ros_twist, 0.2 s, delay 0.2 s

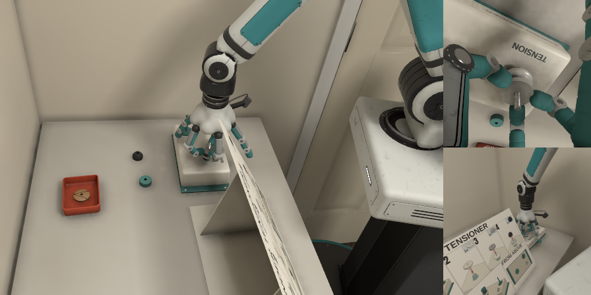R 501 -2 859, 0 0 -100, 21 98 0, 28, tips 0 -22 131, 97 -31 142, 13 18 132, -13 18 131, -90 -29 145. Base. Camera 485 765 1550, -1 -75 -66, -99 -9 12

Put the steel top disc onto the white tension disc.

twist: {linear: {x: 0.000, y: 0.004, z: -0.016}, angular: {x: 0.00, y: 0.00, z: 0.00}}
gripper: {position: 0.013}
thumb: {thumb_x: 0.000, thumb_y: 0.000, thumb_z: 0.000}
index: {index_x: 0.000, index_y: 0.000, index_z: 0.000}
middle: {middle_x: 0.000, middle_y: 0.000, middle_z: 0.000}
ring: {ring_x: 0.000, ring_y: 0.000, ring_z: 0.000}
little: {little_x: 0.000, little_y: 0.000, little_z: 0.000}
cmd_vel: {linear: {x: 0.000, y: 0.000}, angular: {z: 0.00}}
